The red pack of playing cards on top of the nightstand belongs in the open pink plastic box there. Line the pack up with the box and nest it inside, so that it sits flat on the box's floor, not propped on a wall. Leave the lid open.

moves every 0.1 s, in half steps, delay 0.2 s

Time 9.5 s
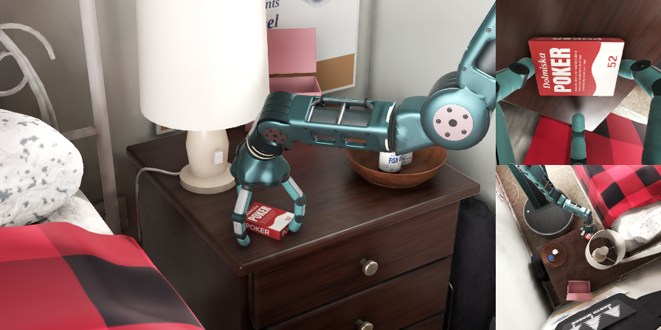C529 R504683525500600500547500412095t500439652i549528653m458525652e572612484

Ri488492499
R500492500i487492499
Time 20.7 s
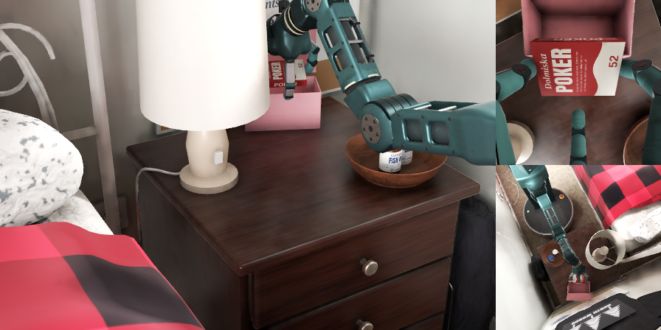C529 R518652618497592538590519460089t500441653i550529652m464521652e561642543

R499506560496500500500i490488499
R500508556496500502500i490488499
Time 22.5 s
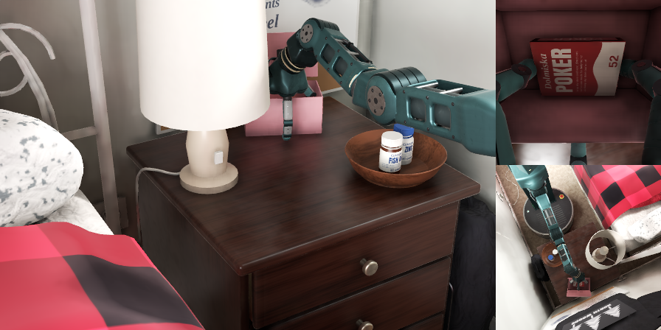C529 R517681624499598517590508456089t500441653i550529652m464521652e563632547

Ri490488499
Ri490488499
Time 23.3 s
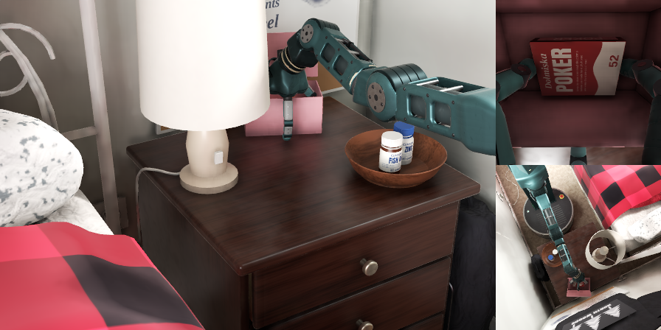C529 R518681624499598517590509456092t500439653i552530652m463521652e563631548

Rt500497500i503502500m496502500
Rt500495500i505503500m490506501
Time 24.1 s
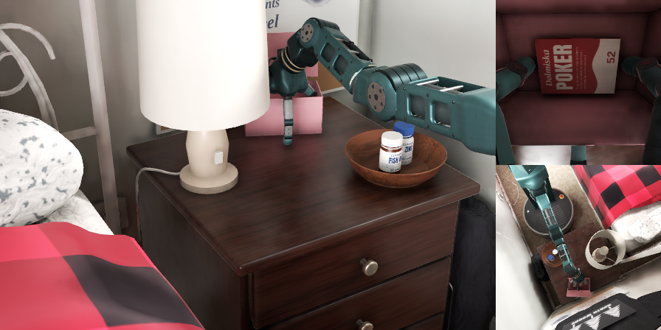C529 R518681624499598517590509456107t500437653i554531652m448530653e563631548

R500484500
R498460502m499501500
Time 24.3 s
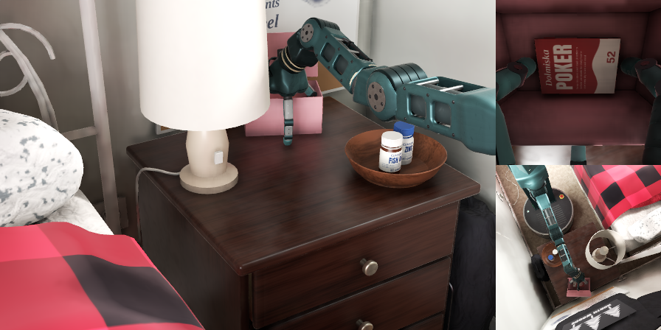C529 R518681624499599517590508456108t500437653i554531652m446531652e563631548

R498438500m501500500
R500424500
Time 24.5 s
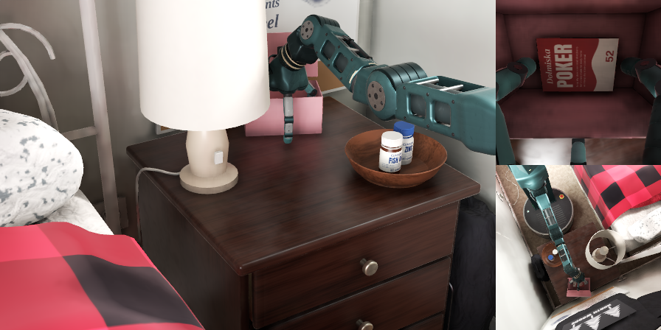C529 R518677624499598517590509456109t500437653i554531652m445532652e563630548

R500420500
R502418496
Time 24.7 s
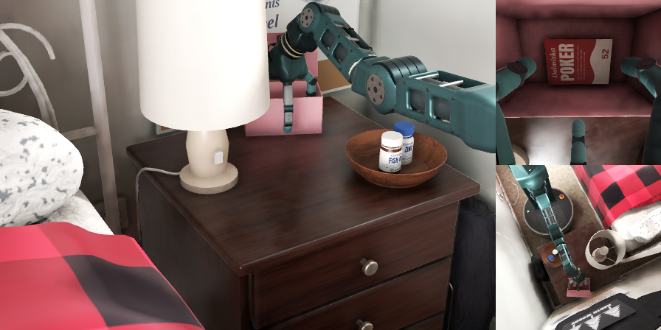C529 R517667624499598518590509456109t500438653i554531652m445532652e563626548

R501418488
R501422482
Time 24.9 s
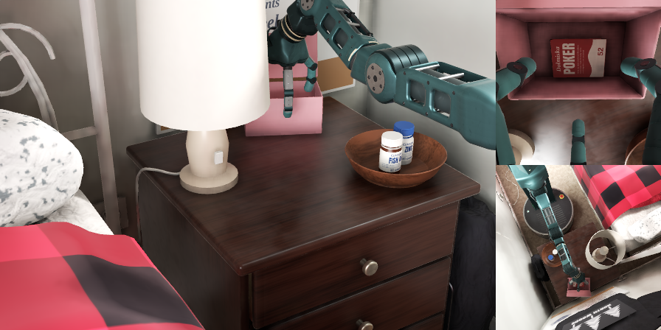C529 R518660624499598518590509456109t500438653i554531652m445531652e562621549

R502426480
R501440482
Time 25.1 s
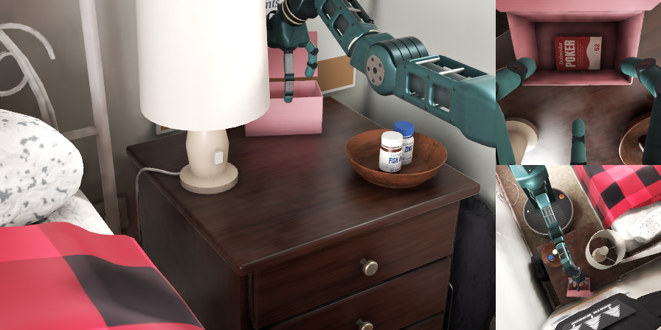C529 R518651622499598518590509456109t500437653i554531652m445531652e562619549

R501458486
R500480494
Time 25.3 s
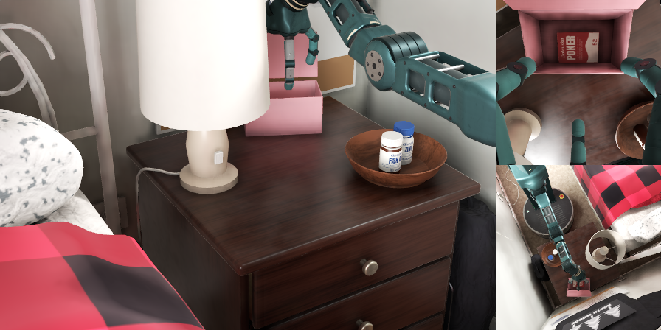C529 R518644620499598518590509456109t500437653i554531652m445531652e561617549

R500492498
hold
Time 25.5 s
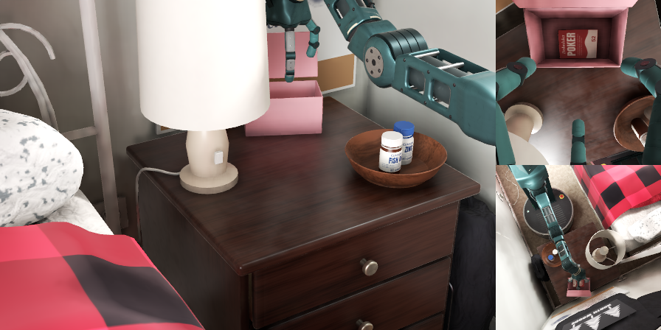C529 R518641619499598518590509456109t500437653i554531652m445531652e561616549

R500500500
hold
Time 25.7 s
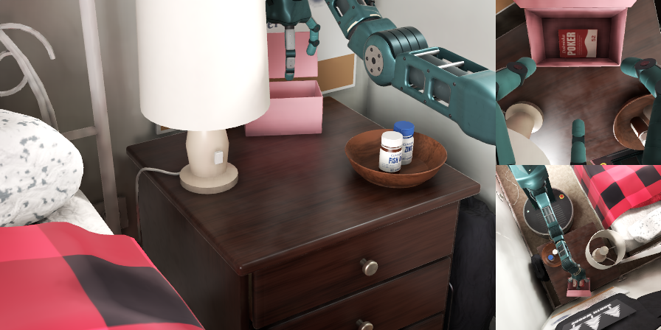C529 R518641619499598518590509456109t500437653i554531652m445531652e561616549

hold
hold
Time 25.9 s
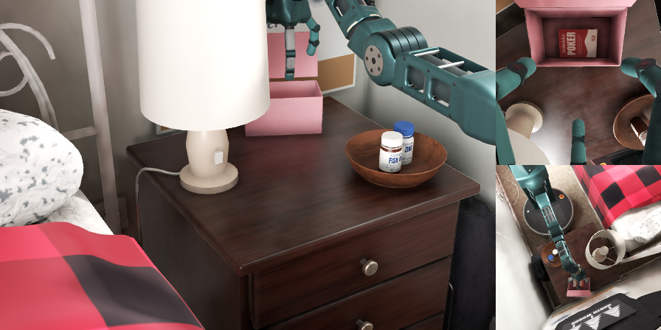C529 R518641619499598518590509456109t500437653i554531652m445531652e561615549

hold
hold
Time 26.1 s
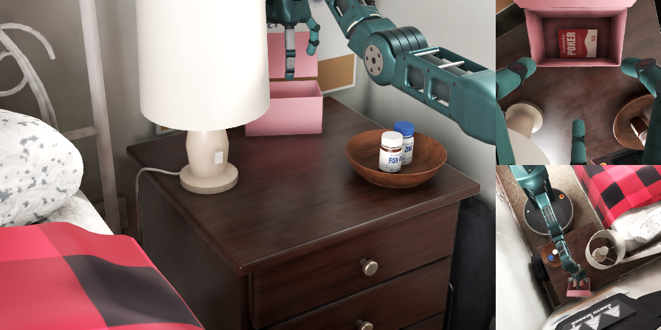C529 R518641619499598518590509456109t500437653i554531652m445531652e561615549

hold
hold
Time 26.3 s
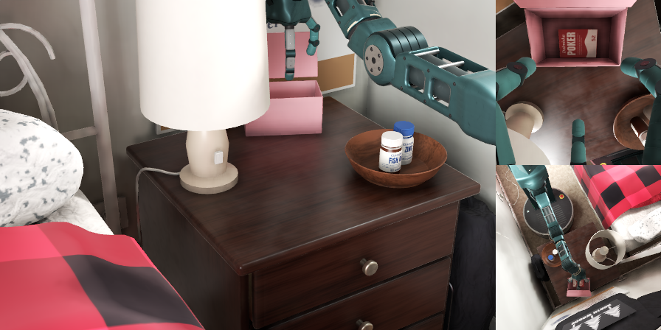C529 R518641619499598518590509456109t500437653i554531652m445531652e561615549

hold
hold
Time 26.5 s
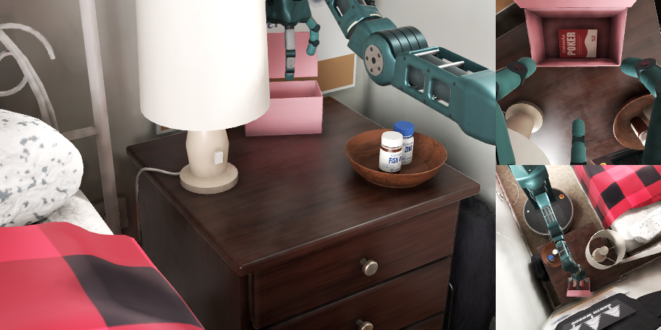C529 R518641619499598518590509456109t500437653i554531652m445531652e561615549

hold
hold
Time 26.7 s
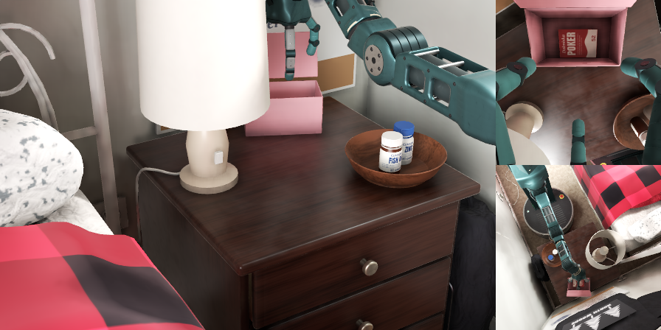C529 R518641619499598518590509456109t500437653i554531652m445531652e561615549

done
